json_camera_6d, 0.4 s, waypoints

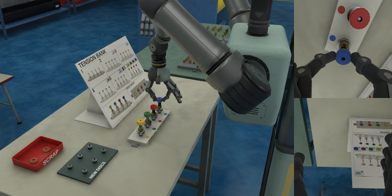R 21 -334 1509, 1 89 46, -30 44 -85, 126, tips 0 -75 145, 23 74 147, 0 74 147, -23 74 147. L 54 -1 1331, 4 89 45, -99 -4 16, 21, tips 0 21 145, 23 -87 141, 0 -18 146, -23 -87 141. Base. Camera 701, -1 -89 -46
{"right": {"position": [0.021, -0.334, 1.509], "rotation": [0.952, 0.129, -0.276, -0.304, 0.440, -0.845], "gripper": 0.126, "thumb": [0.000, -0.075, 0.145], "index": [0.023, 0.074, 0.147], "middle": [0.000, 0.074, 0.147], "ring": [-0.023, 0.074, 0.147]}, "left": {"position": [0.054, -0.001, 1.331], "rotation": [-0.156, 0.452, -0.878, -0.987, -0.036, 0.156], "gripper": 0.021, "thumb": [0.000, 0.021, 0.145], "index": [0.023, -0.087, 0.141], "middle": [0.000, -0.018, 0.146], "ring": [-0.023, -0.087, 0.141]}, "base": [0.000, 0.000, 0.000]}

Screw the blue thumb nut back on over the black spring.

{"right": {"position": [0.021, -0.335, 1.509], "rotation": [0.953, 0.131, -0.275, -0.304, 0.440, -0.845], "gripper": 0.126, "thumb": [0.000, -0.075, 0.145], "index": [0.023, 0.074, 0.147], "middle": [0.000, 0.074, 0.147], "ring": [-0.023, 0.074, 0.147]}, "left": {"position": [0.056, -0.001, 1.332], "rotation": [-0.864, 0.233, -0.447, -0.504, -0.364, 0.784], "gripper": 0.007, "thumb": [0.000, 0.017, 0.143], "index": [0.023, -0.087, 0.140], "middle": [0.000, -0.012, 0.144], "ring": [-0.023, -0.086, 0.141]}, "base": [0.000, -0.001, -0.001]}
